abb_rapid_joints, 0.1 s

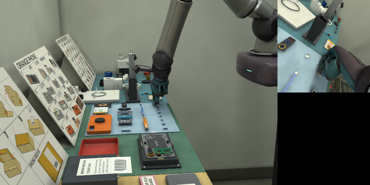R joints -8 55 -20 111 121 -24 -39, 450 -174 7, 0 1 -100, 1 -100 -1, 3, tips 18 32 106, 18 57 108, 6 44 72, -10 40 65, -21 39 58. Torso joints 720. Base. Camera 589 1148 406, -5 -97 -25, -100 6 -2
MoveAbsJ [-7.6,54.6,-19.9,111.0,121.3,-24.0,-38.8], vmax, fine, tool0;
g_MoveTo 3.2;
Set_thumb [17.5,32.4,106.2];
Set_index [18.4,57.4,108.1];
Set_middle [6.4,43.7,72.1];
Set_ring [-9.7,40.4,64.5];
Set_little [-20.9,39.4,58.0];
Set_torso [720.0];
Set_base [0.0,0.0,0.0];

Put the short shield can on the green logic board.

MoveAbsJ [-7.7,54.4,-20.0,111.2,121.6,-24.0,-39.0], vmax, fine, tool0;
g_MoveTo 0.2;
Set_thumb [17.1,33.7,105.5];
Set_index [18.5,54.8,107.4];
Set_middle [6.4,43.7,70.7];
Set_ring [-9.7,40.4,63.3];
Set_little [-20.8,39.4,56.9];
